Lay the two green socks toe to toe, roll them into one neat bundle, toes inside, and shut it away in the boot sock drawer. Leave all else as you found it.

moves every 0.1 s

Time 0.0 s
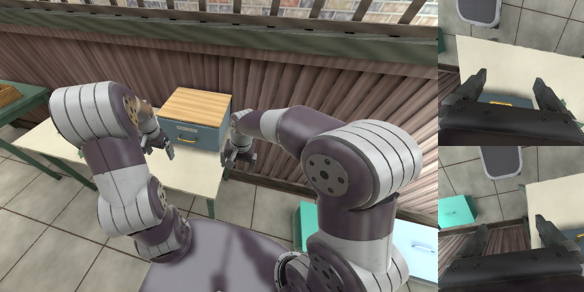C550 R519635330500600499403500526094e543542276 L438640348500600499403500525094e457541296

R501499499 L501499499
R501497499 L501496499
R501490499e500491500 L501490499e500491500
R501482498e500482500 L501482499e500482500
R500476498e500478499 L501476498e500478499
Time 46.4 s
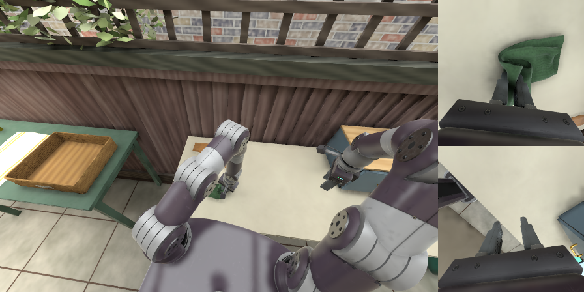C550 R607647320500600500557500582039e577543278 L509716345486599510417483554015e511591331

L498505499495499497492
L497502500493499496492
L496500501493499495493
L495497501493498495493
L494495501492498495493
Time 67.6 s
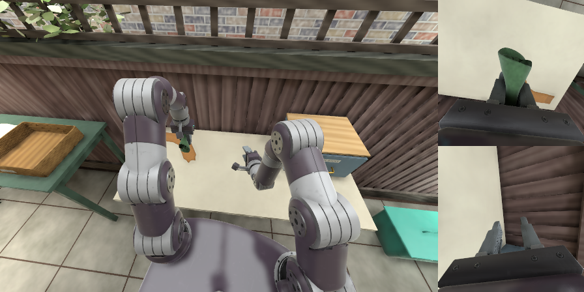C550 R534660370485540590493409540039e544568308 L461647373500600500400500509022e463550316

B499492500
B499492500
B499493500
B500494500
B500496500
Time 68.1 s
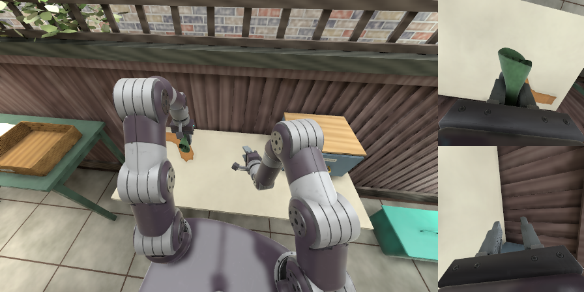C550 R534660370485540590493409540039e545568308 L461647373500600500400500509022e463550316

B500497500
hold
hold
B499499500
B499496500
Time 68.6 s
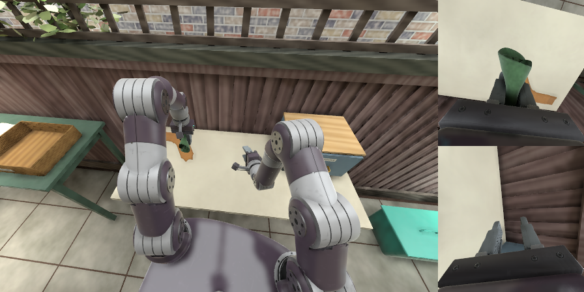C550 R534660370485541590493409540039e545568308 L461647373500600499400500509022e464550316

B500494500
B500494500
B499493499
B499491499
B499490500
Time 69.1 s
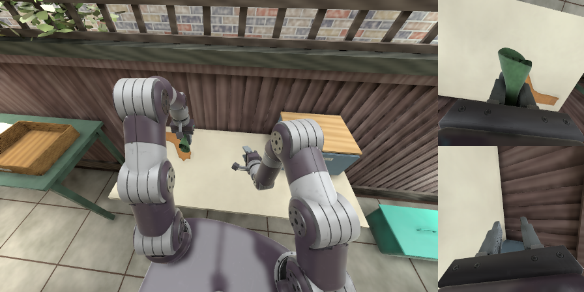C550 R534660370485541590493409540039e545568308 L461647373500600500400500509022e464550316

B499490500
B499490500
B499490500
B499491500
B499492500
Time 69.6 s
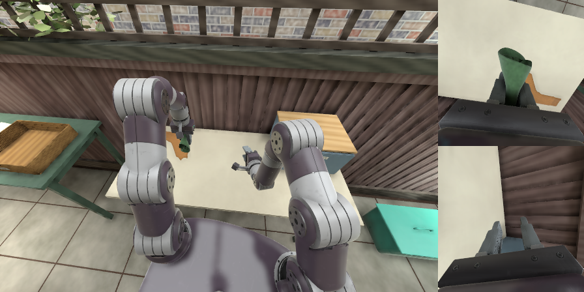C550 R534660370485540590493409540039e544568308 L461647373500600500400500509022e463550316

B499492500
B499493500
B499494500
B500495500
hold
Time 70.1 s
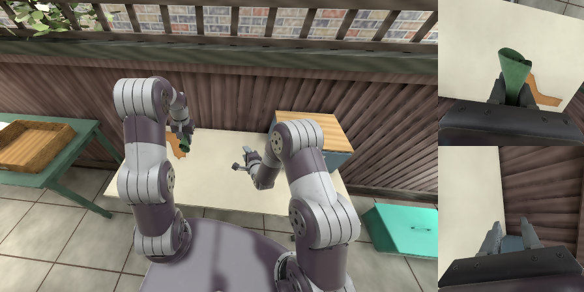C550 R534660370485540590493409540039e545568308 L461647373500600500400500509022e463550316

hold
B500499500
B499498500
B499497500
B500495500
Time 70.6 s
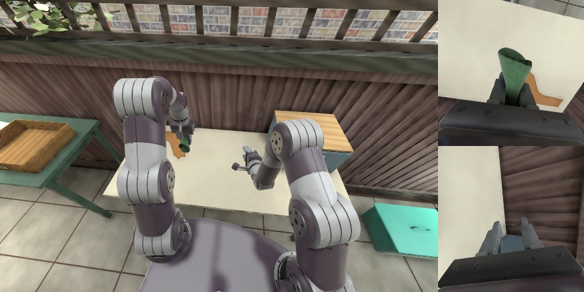C550 R534660370485540590493409540039e545568308 L461647373500600500400500509022e464550316

B500493500
B499492500
B499492499
B499491499
B499490500
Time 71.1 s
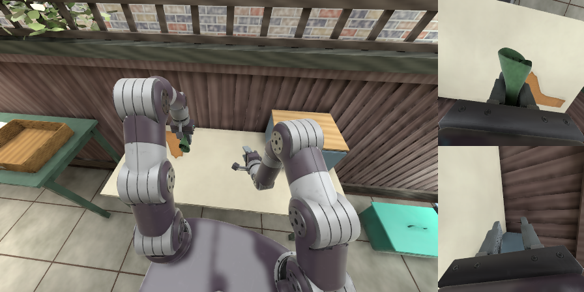C550 R534660370485540590493409540039e545568308 L461647373500600500400500509022e464550316

B499490500
B499490500
B499490500
B499491500
B499492500
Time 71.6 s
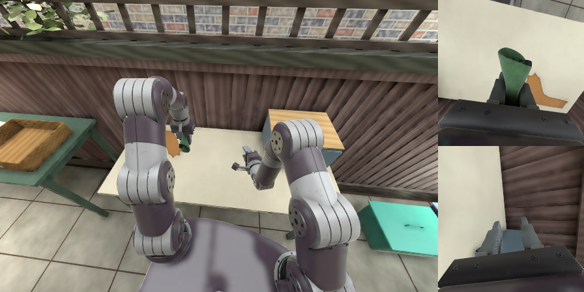C550 R534660370485540590493409540039e545568308 L461647373500600500400500509022e463550316

B499492500
B499493500
B500494500
B500496500
B500498500
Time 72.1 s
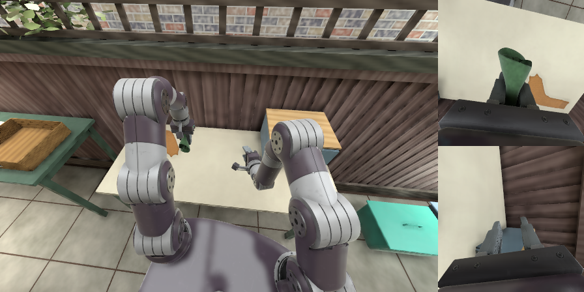C550 R534660370485540590494409540039e545568308 L461647373500600500400500509022e463550316

hold
hold
B500499500
hold
B499498500
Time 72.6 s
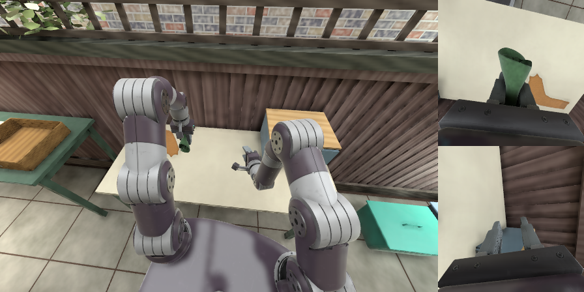C550 R534660370485540590493409540039e545568308 L461647373500600500400500509022e464550316

B499497500
B500496500
B500496500
B499496500
B499495500
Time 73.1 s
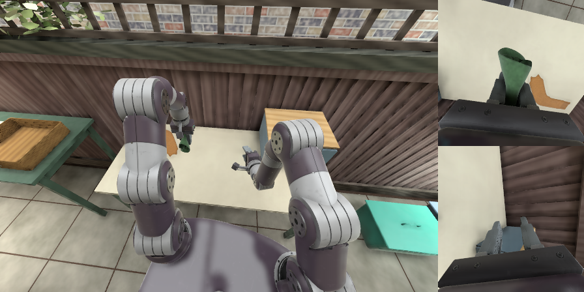C550 R534660370485541590493409540039e545568308 L461647373500600500400500509022e463550316

B500495500
B500494500
B499493500
B499493500
B499493499
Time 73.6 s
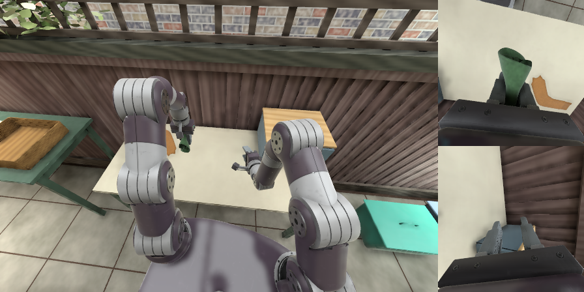C550 R534660370485540590493409540039e545568308 L461647373500600500400500509022e463550316

B499492499
B499491500
B499491500
B499491500
B499490500
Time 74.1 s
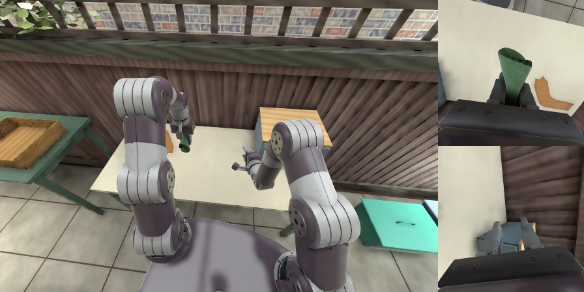C550 R534660370485540590493409540039e545568308 L461647373500600500400500509022e463550316

B499489500
B499489500
B499489500
B499488500
B499487500
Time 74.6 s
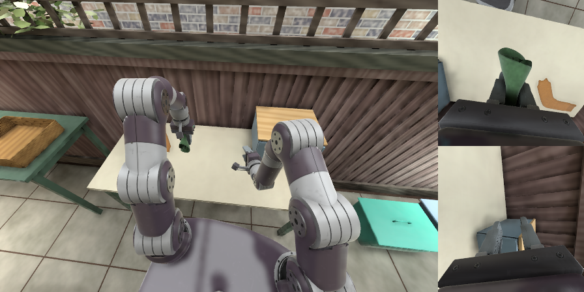C550 R534660370485540590493409540039e545568308 L461647373500600500400500509022e463550316

B499487500
B499487499
B499487499
B498486500
B498486500
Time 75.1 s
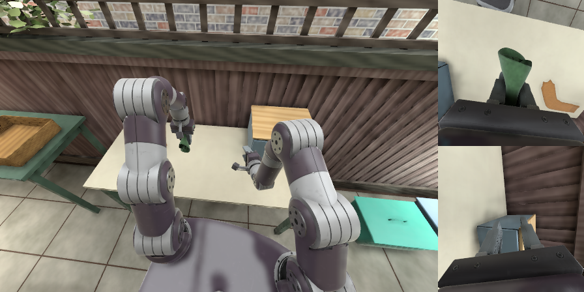C550 R534660370485541590493409540039e545568308 L461647373500600500400500509022e464550316

B499486500
B499485500
B498485500
B498484500
B499484500
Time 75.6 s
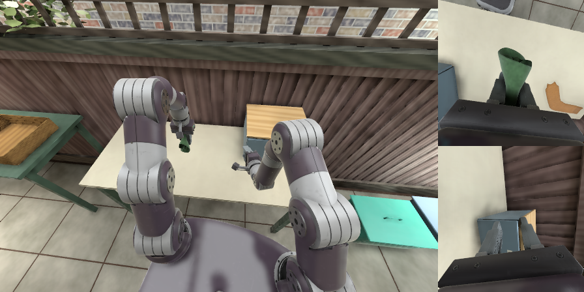C550 R534660370485540590493409540039e544568308 L461647373500600500400500509022e463550316

B499484499
B498484499
B498484500
B498484500
B498483500
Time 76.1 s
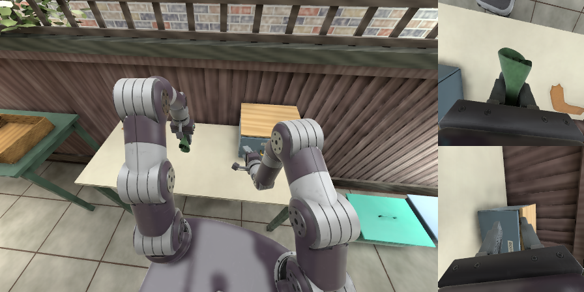C550 R534660370485540590493409540039e545568308 L461647373500600500400500509022e463550316

B498483500
B499483500
B499483499
B498482499
B498482500
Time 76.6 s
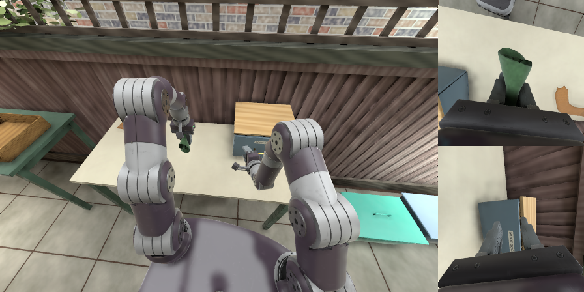C550 R534660370485541590493409540039e544568308 L461647373500600499400500509022e463550316

B498483500
B498483500
B498483500
B498482500
B499482499
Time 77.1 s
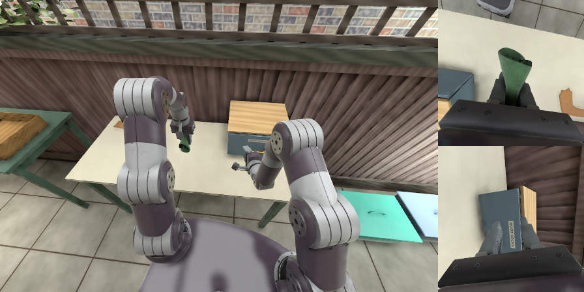C550 R534660370485540590493409540039e545568308 L461647373500600500400500509022e464550316

B499482499
B498483500
B498483500
B498483500
B498483500
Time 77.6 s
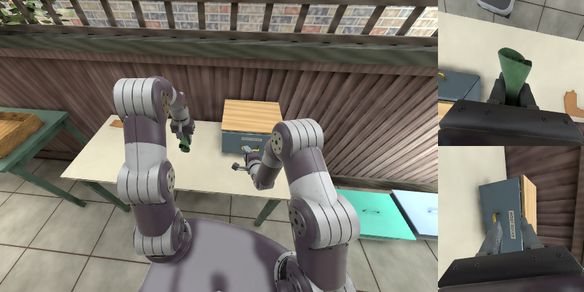C550 R534660370485540590493409540039e544568308 L461647373500600500400500509022e463550316

B498483500
B498483500
B499484500
B499484499
B498484499
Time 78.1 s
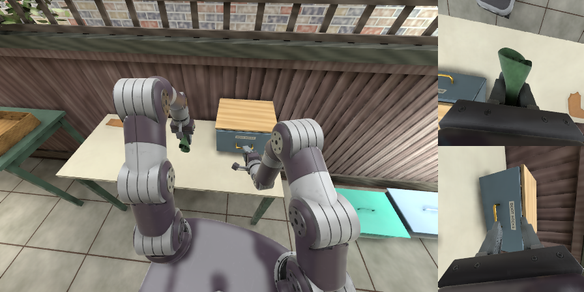C550 R534660370485540590493409540039e545568308 L461647373500600500400500509022e464550316

B498484500
B498484500
B499484500
B499485500
B498485500
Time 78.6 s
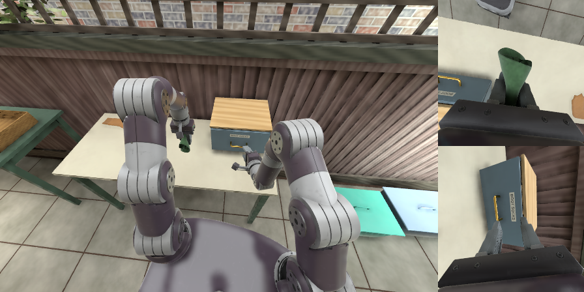C550 R534660370485540590493409540039e544568308 L461647373500600500400500509022e463550316

B498485500
B499486500
B499486499
B498486499
B498487500
